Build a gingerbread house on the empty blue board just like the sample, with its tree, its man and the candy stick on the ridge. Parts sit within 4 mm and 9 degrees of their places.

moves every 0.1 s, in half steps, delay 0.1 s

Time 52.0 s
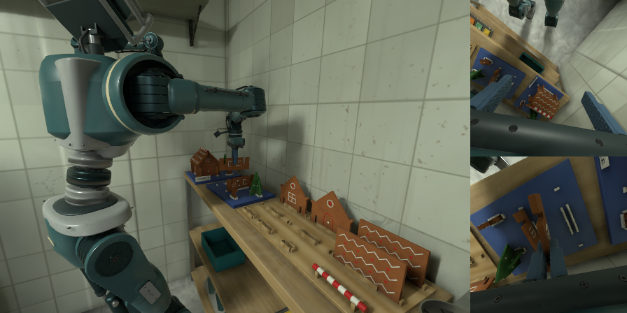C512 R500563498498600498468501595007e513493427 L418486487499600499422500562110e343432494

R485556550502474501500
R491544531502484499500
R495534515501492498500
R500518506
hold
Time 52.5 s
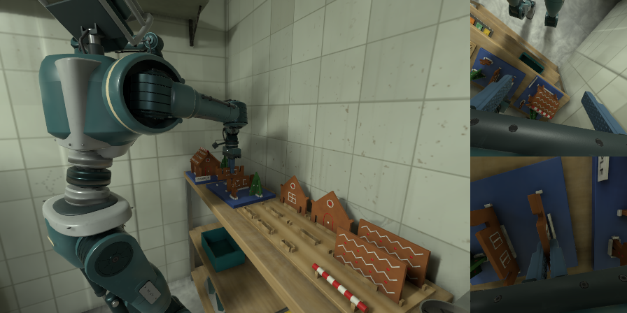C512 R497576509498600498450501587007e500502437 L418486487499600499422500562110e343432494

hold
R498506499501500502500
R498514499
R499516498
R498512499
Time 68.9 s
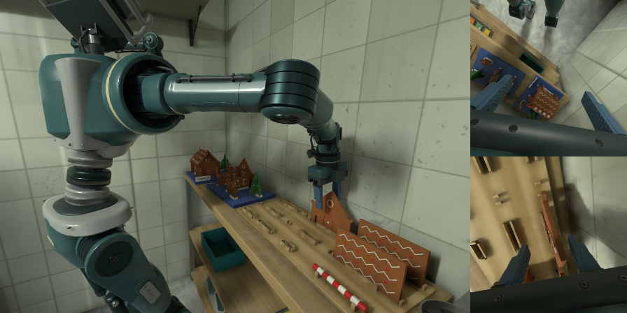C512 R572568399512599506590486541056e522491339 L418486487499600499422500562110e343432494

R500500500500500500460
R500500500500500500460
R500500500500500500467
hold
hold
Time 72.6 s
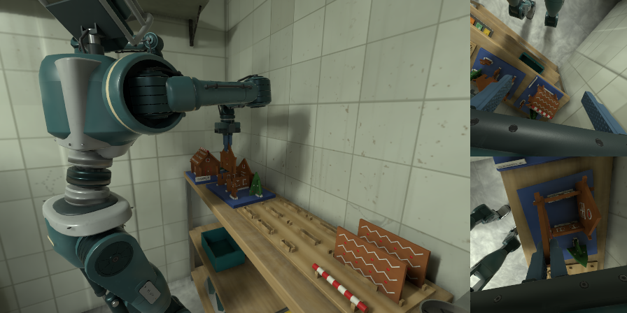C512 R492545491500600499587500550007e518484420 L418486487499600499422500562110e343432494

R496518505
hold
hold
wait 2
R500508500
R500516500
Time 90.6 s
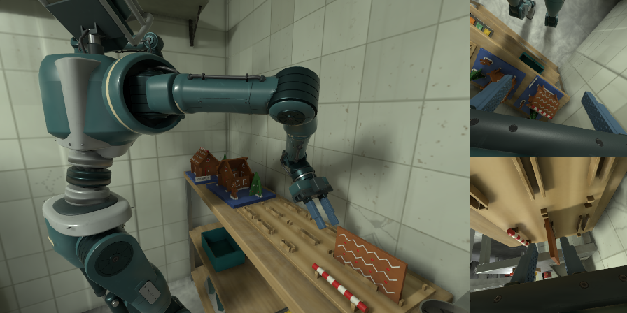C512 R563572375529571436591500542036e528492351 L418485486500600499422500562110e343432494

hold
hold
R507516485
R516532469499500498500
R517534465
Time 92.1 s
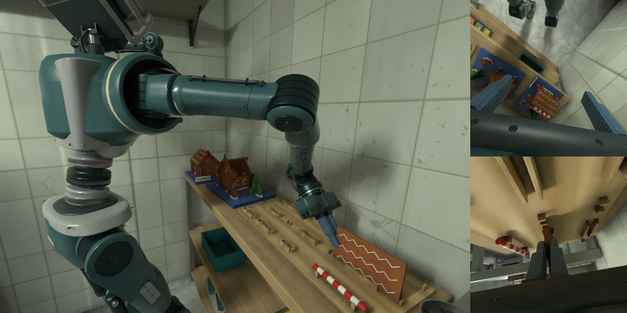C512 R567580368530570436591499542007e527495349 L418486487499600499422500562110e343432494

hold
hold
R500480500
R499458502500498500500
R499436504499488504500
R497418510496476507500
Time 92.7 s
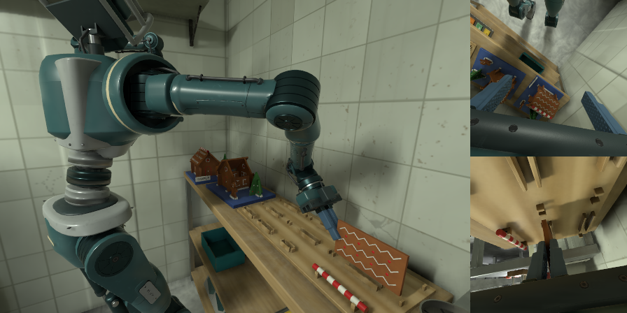C512 R567574368531571436590500544006e526494347 L418486487499600499422500562110e343432494

R492408521496470507500
R482410532493468508500
R471424550491468508500
R460440563489468507500
R452460575489466507500
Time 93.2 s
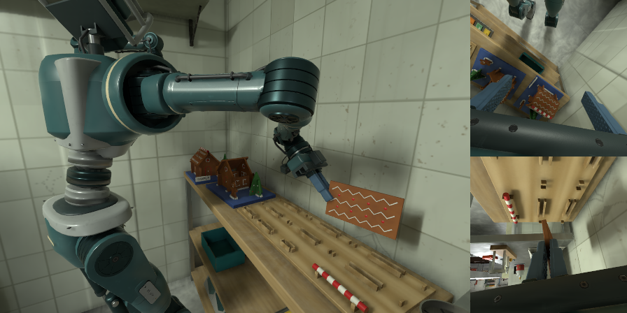C512 R561551377544570444573509568006e522490338 L418486486499600499422500562110e343432494

R449478581489468507500
R446490584490468505500e530488567 Le500500500
R446498584490468505500e528486573
R444500583490468505500
R444502583488468505500
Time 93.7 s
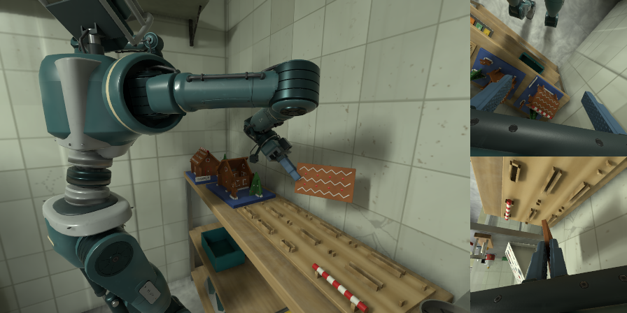C512 R547547400556568453548520586006e528488353 L418486487499600499422500562110e343432494

R443500585486468504500e516476607
R444500583486470504500e507462615
R446498584487468502500e496460618
R446498584485468502500e485464621
R446498584485470502500e472464621
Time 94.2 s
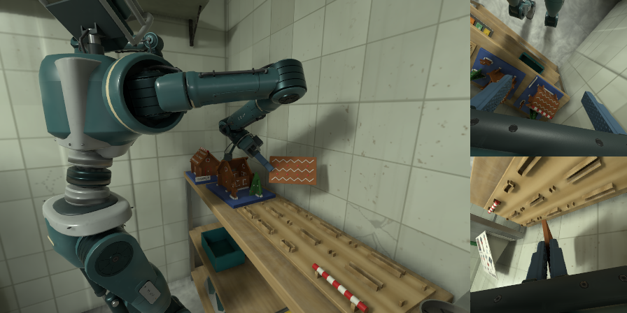C512 R531547423567564463519533592006e531481383 L418486487499600499422500562110e343431494

R443498585485470502500e460462620
R446498584485470500500e453468609
R446498584484470499500e449484600
R443498585482470499500e437482598
R444500583482470497500e434484589
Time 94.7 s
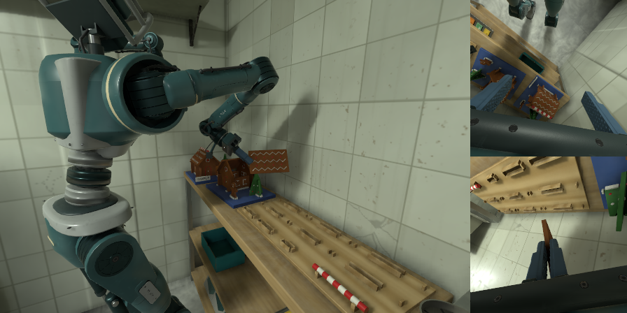C512 R516546447576560474493548588006e520473414 L418485486499600499422500562110e343431494

R445500586482470497500
R443504585482470497500
R446510584482472497500
R449520579481472494500
R460536565483474495500
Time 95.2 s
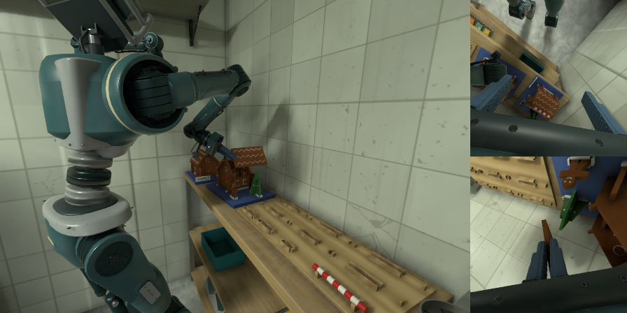C512 R500548470583553485472563573006e501474436 L418486486499600499422500562110e343432494

R471550548485478495500
R485546529490486497500
R491532516
R496518507500498500500
hold
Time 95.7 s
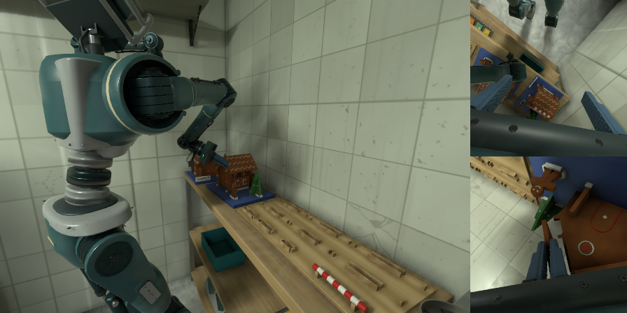C512 R494558480586550492465571561006e489483445 L418486487499600499422500562110e343432494

hold
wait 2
R499504504501500498500
R498508508
R495514509501498498500
R496516507
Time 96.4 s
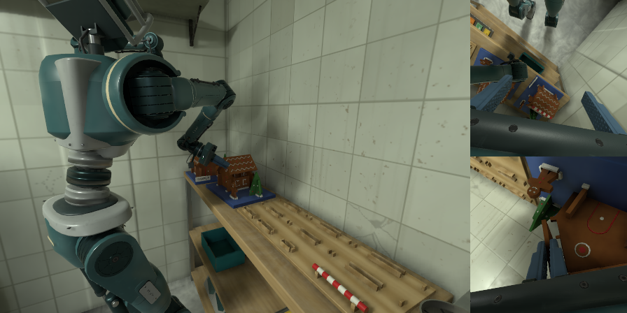C512 R494560481587549492465571561006e488485446 L418486486499600499422500562110e343432494

R496516505
R496514505
R497508503
hold
hold
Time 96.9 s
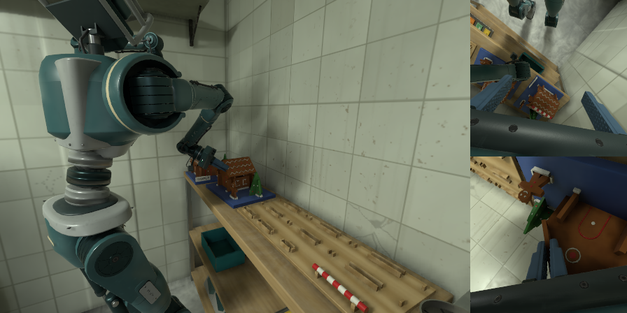C512 R493563482587549493465571561006e486488447 L418486487499600499422500562110e343432494

R499500502500500500515
hold
hold
hold
R485492500
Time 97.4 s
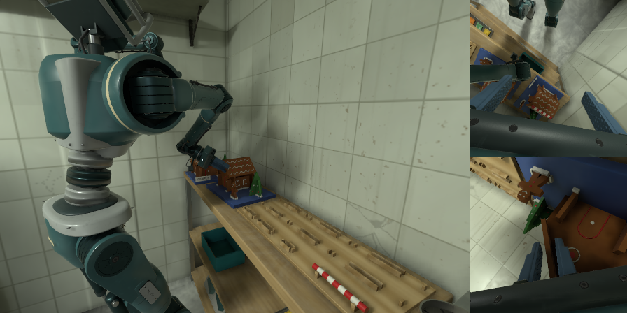C512 R493563483587549493465571562021e486488447 L418486487499600499422500562110e343432494

R458476502
R453462496507504504514
R477454480516510509500
R500450466523514515500
R505448464525516516500e545438468
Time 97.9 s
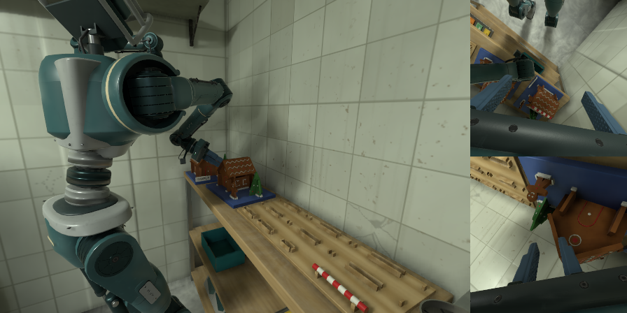C512 R486555480584553493465564569035e486483447 L418486487500600499422500562110e343432494

R505444462525518516500e531420466
R503444461524518518500e527416460
R501446463524520518500e532432455
R501444461522522517500
R503446461522522517500
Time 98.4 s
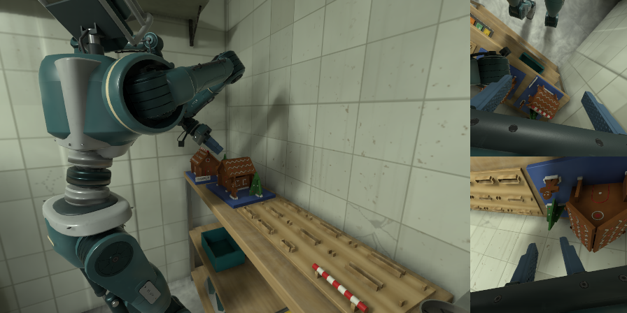C512 R486539470573568495469539587035e496464436 L418485486500600499422500562110e343432494

R503444461522522517500
R503446463520522518500
R503444461518524518500
R502448459518524518500
R502450459518524518500
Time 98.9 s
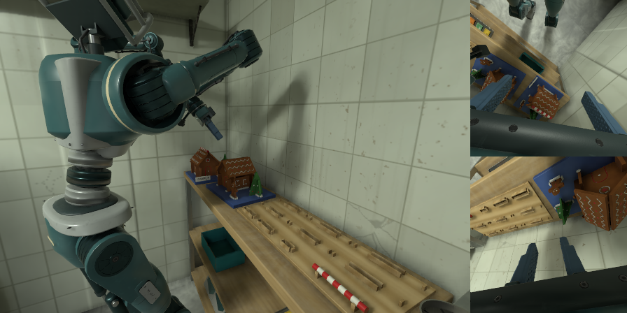C512 R487524459559580496484517597035e508454419 L418486486500600499422500562110e343432494

R503450455516526517500
R503454449516526517500
R502462444516526517500
R503472440514526517500
R504482437511528518500e523504415
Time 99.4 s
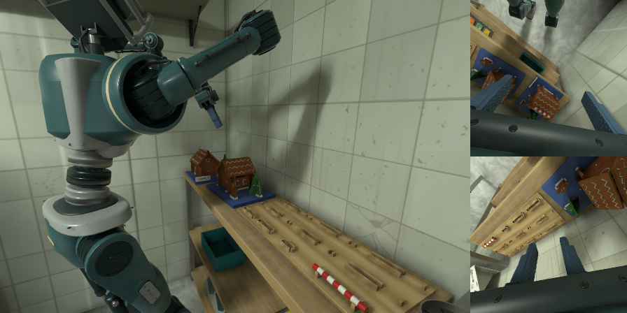C512 R488512445544590498507499600035e517450398 L418486486500600499422500562110e343432494

R506492433511528518500e523512411
R506500437510526516500e521520416
R504502445508522515500
R501502463505514510500
R501500484501508504500
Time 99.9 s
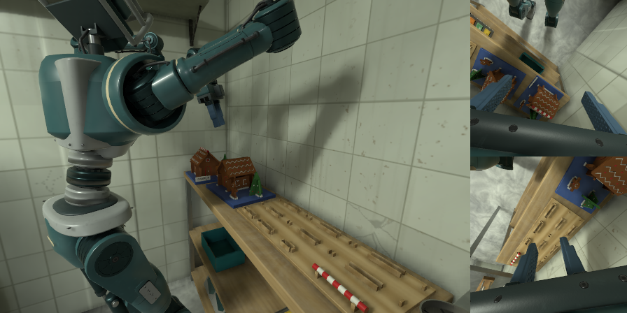C512 R489510428528596499530492595035e523454375 L418486486500600499422500562110e343432494

hold
hold
hold
B500501496
B502503484
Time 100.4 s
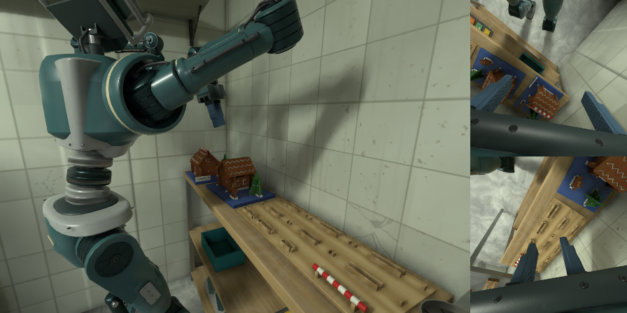C512 R489510427528596498533493594035e524455373 L418486486499600499422500562110e343432494

B505506467
B507509453
B508512442
B509513435
B510513433
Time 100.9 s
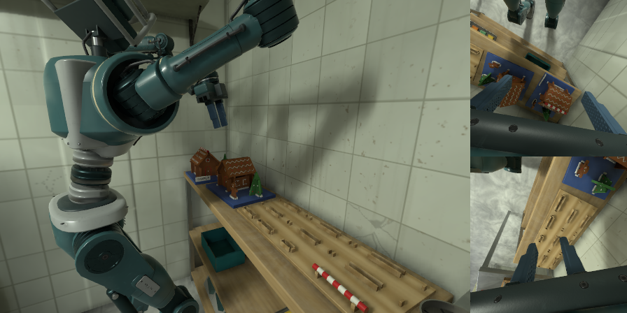C512 R490510418527596493547493588035e518455361 L430486488499600499433500574110e355432506

B509512438
B508511446
B506508458
B504505473
hold
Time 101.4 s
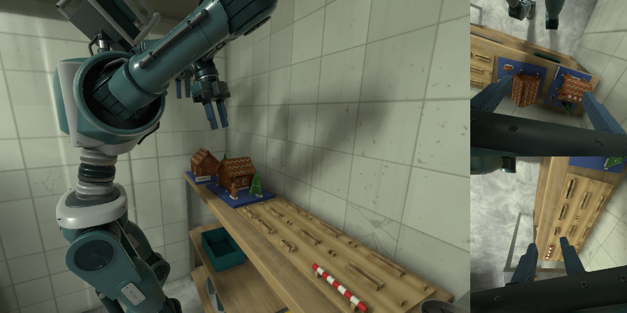C512 R490510407525596488564493576035e504455344 L446486488499600499449500586110e378432521

hold
hold
hold
hold
R516500482505510504500
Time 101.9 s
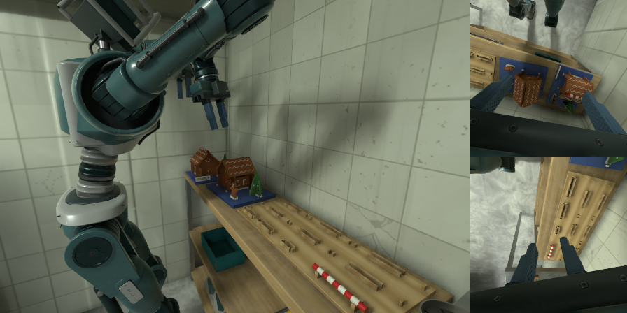C512 R491510406525596488565493576035e503455343 L446486487499600499450500586110e379432522

R532500462512520510500
R542502452513526512500
R545502453512528514500
R547502456512530516500
R547506454512530516500
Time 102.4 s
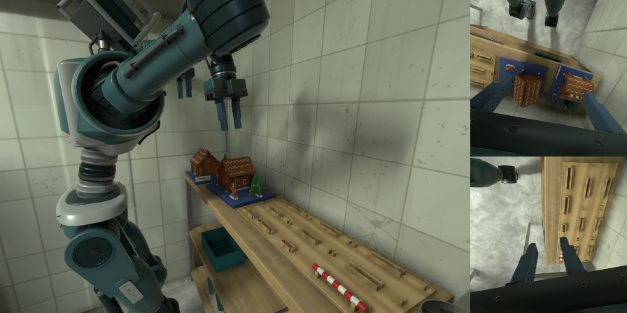C512 R500511396512599494580493560035e499466327 L446486487499600499450500587110e379432522

R550512450511528514500
R553520447509524513500
R558532444504514507500
R561544441
R560558441
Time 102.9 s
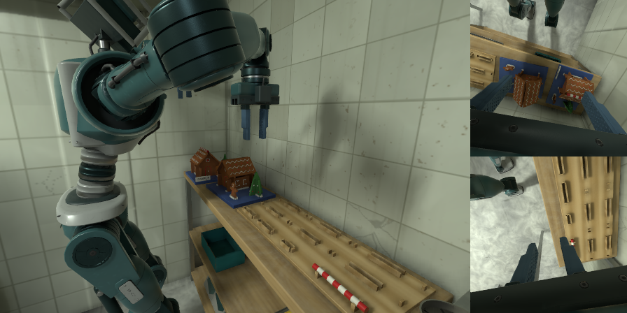C512 R515517381500600501591499542035e491480314 L446486487499600499450500587110e379432522

R556568446
R552574451
R549576456
R547580456
R546578457
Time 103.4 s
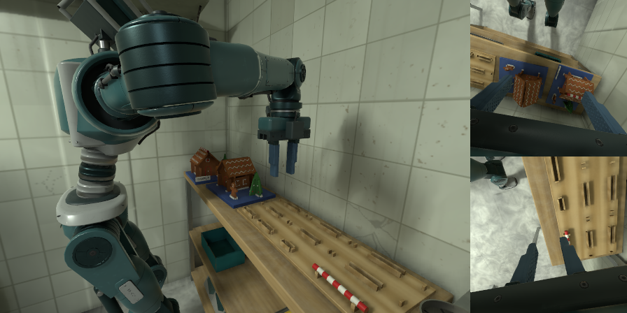C512 R530536367500600500591500542035e485488308 L446486487499600499450500587110e379432522

R546578457
R546578457
R546578457
R548580458
R548580458
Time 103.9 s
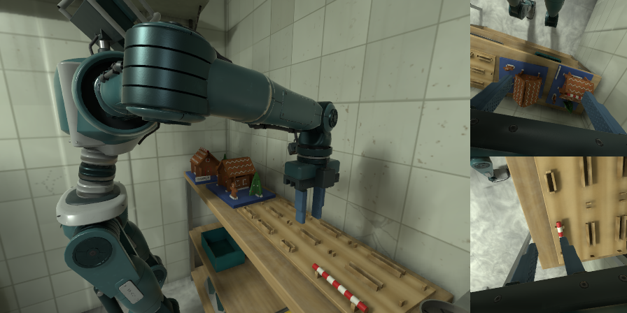C512 R543558355500600500591500542035e485490308 L446486487499600499450500587110e379432522

R546578459
R541572462
R536562469
R524548482
R511534491
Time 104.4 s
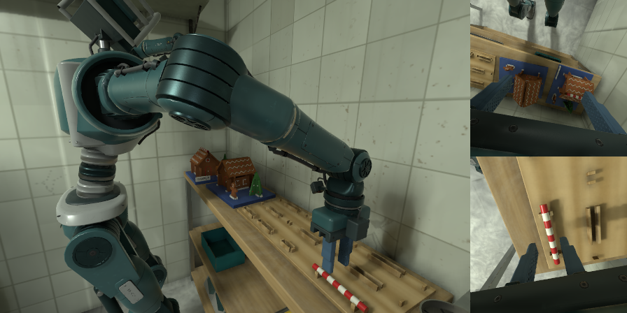C512 R554578344501600500591500542035e492491314 L446486487499600499450500587110e379432522

R505518497
hold
hold
hold
hold
R498516501
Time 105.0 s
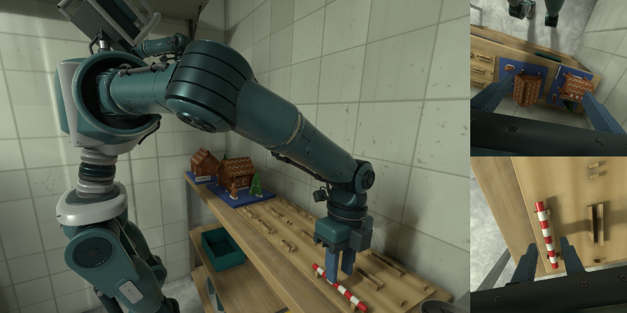C512 R555581344501600500591499542035e494492316 L446486487499600499450500587110e379432522

R498532501502502501500
R500532500
R500524500500500500500
R500514500
R500504500
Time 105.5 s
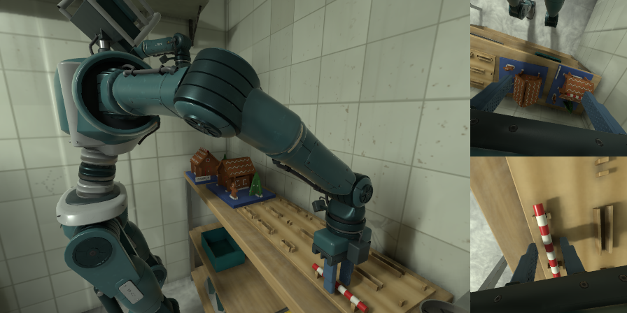C512 R554588344501600501591499542035e496493318 L446486487499600499450500587110e379432522

hold
R500500500500500500464
R500500500
hold
hold
hold
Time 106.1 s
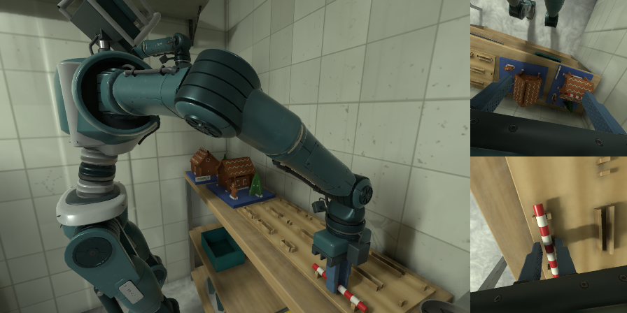C512 R554588344501600501591499542017e496493318 L446486487499600499450500587110e379432522

hold
hold
hold
R500480500
R499458504500498500500
R490442526500488500500
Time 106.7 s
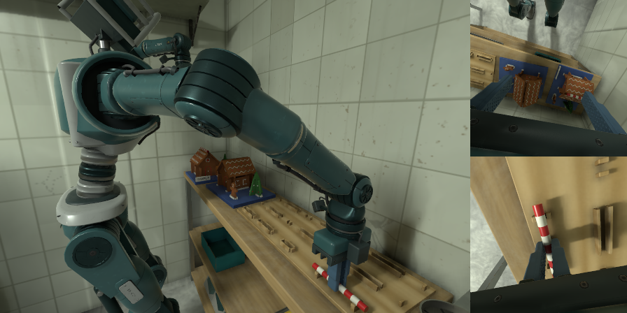C512 R554587344501600500591499542011e495493317 L446486487499600499450500587110e379432522

R483432551500478500500
R480424565500474500500
R478422566499472502500
R477422570499472502500e505482506
R476424572500472500500e510480509 Le499496502
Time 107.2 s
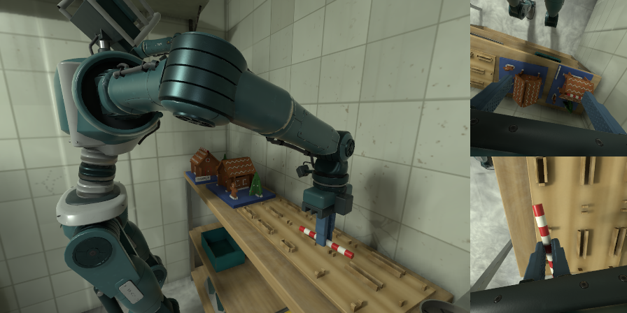C512 R550568357501600501581499559011e492490314 L446486487499600499450500587110e379432522

R475428578500470500500e514478517
R472438579499470502500e522482523
R472448588499470502500
R470460593500472500500
R468472599500472500500
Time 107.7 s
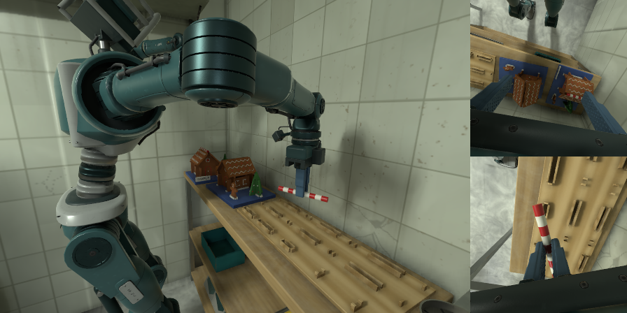C512 R542549379500600500561500579011e497484320 L446486487499600499450500587110e379432522

R468484599500472500500
R466494600500470500500
R466498600500470500500e539480572
R465500602502472501500
R467500603502472501500
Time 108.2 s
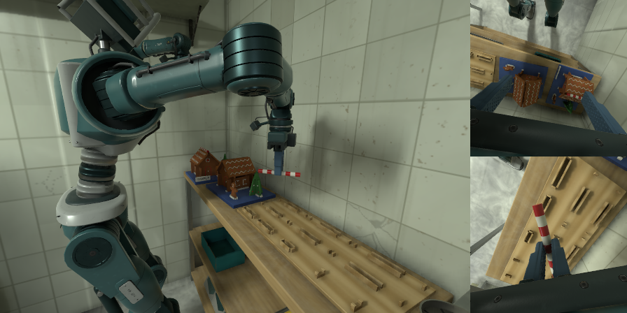C512 R533545407501600499537500593011e508479337 L446486487499600500450500587110e379432522

R467500603500472500500
R467500603500472500500
R468500601500470500500e517492591
R465500602502470501500e511492597
R467500603502472501500
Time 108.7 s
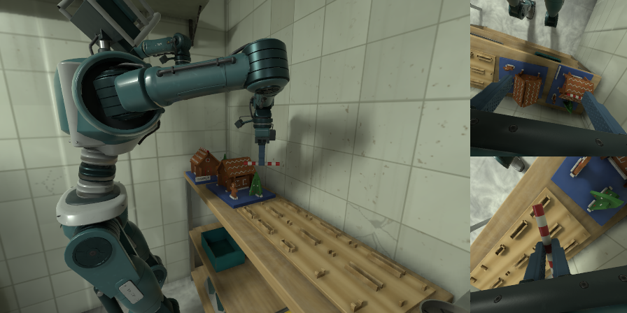C512 R524545435501600499510500599011e516477362 L446486487499600500450500587110e379432522

R468500601500472500500
R466500600500470500500
R466500600502470499500
R468500601502472499500
R468500601500472500500
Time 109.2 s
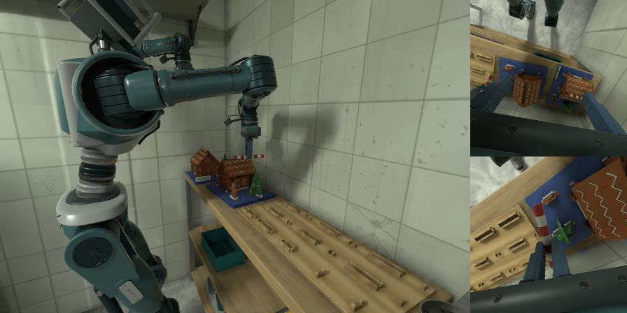C512 R514545463500600500482500598011e514478390 L446486487499600499450500587110e379432522

R468502601500472500500
R468502601501472498500
R471506591501474498500
R474514580502476499500
R484522554502484499500
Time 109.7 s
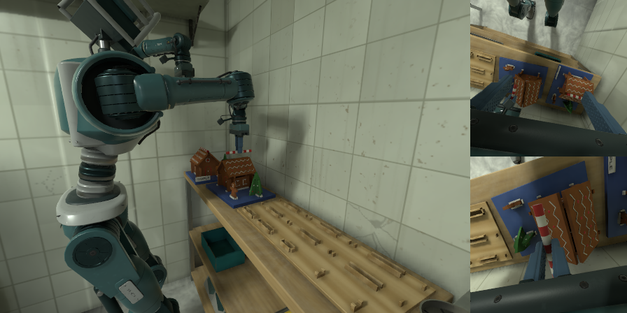C512 R505546491500600499457501590011e502483417 L446486487499600499450500587110e379432522

R494526525
R502518509500498500500
hold
R500500500
hold
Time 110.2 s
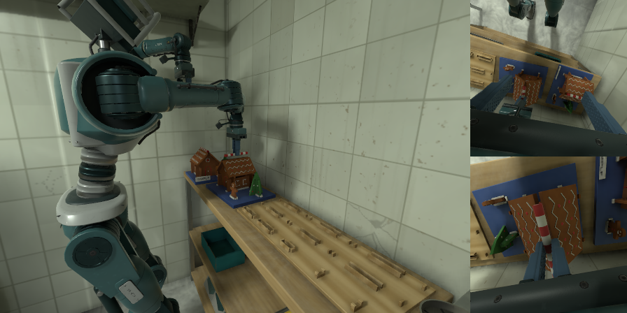C512 R503550498500600500450500587011e496487425 L446486487499600499450500587110e379432522

hold
R498508499
R496516499
R498516499
R500512500
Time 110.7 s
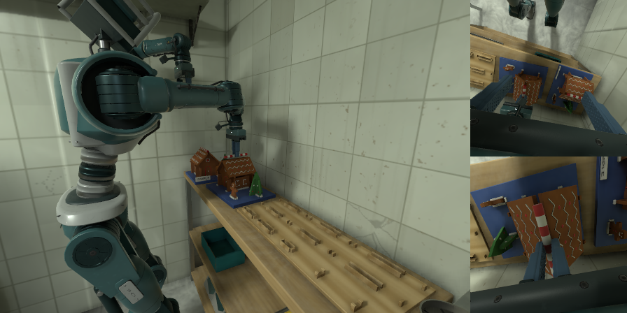C512 R502553498500600500450501587011e496488424 L446486487499600499450500587110e379432522

R500510500
R500510500
hold
hold
hold
R500502500500502500516
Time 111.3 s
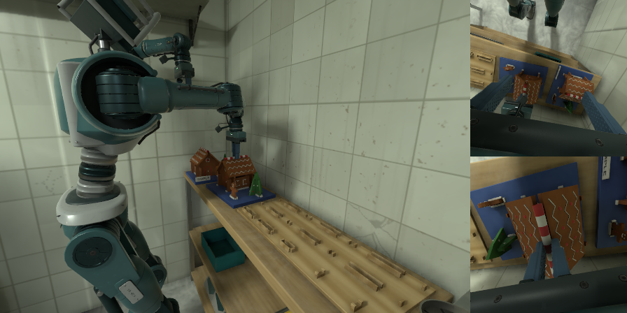C512 R503554498500600500450501587011e496489425 L446486487499600499450500587110e379432522

hold
hold
hold
hold
hold
hold
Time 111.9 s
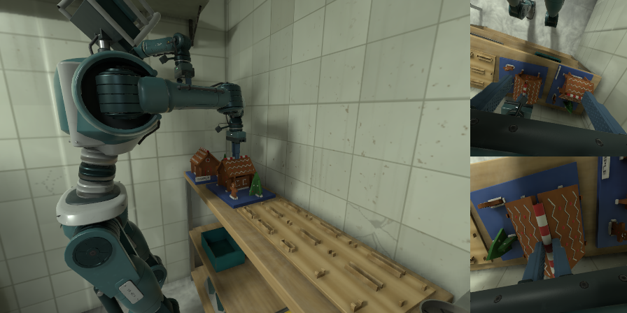C512 R503554498500600500451501587018e496489425 L446486487499600499450500587110e379432522

hold
R500496500
R499470498
R495444490500500500540
R483436466500500500540e528452462
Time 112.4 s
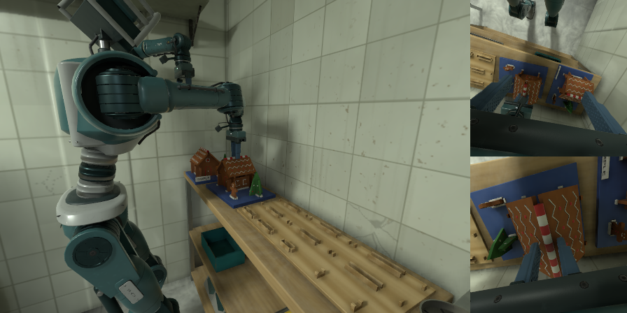C512 R502552498500600500451501587027e496488424 L446486487499600499450500587110e379432522

R470442439500500500539e541446439
R461450420
R457460412
R457466414
R460470423
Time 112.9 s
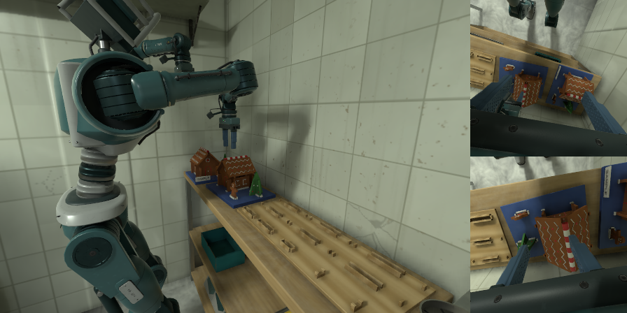C512 R494537481501600500451500587067e506475408 L446486487499600499450500587110e379432522

R468476438
R478484456
R488492478
hold
hold
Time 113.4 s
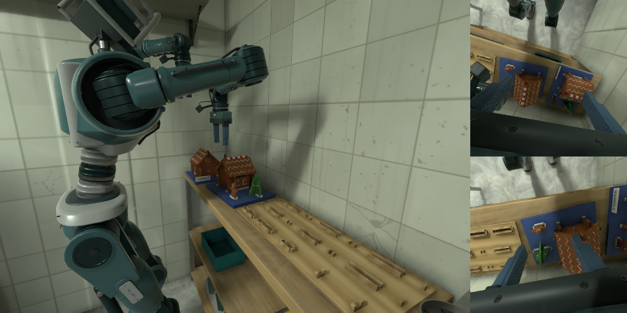C512 R487532467501600500451500587070e510470396 L446486487499600499450500587110e379432522

hold
hold
hold
hold
hold
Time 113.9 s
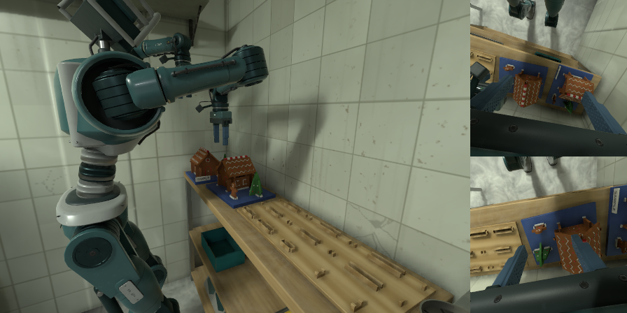C512 R487532467501600500451500587070e510470397 L446486487499600499450500587110e379432522

hold
hold
hold
hold
hold
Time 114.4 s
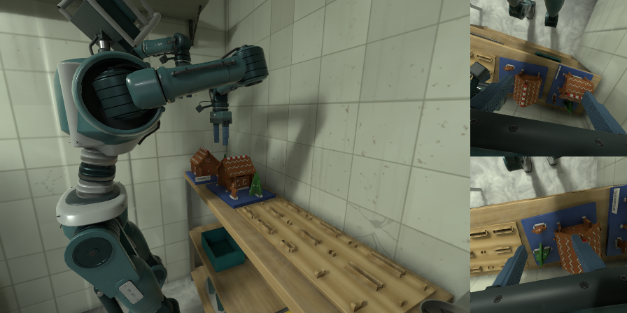C512 R487532467501600500451500587070e510470397 L446486487499600499450500587110e379432522

done
